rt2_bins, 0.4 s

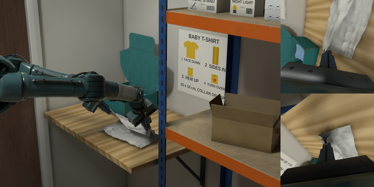R 706 -98 74, 48 23 -84, -88 10 -47, 2. L 664 132 87, 68 -1 -73, -73 -6 -68, 2. Base. Camera -283 -1379 754, 57 76 -31, 80 -60 -1

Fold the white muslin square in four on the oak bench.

0 122 127 113 128 140 131 251 117 128 109 128 133 128 255 128 128 128
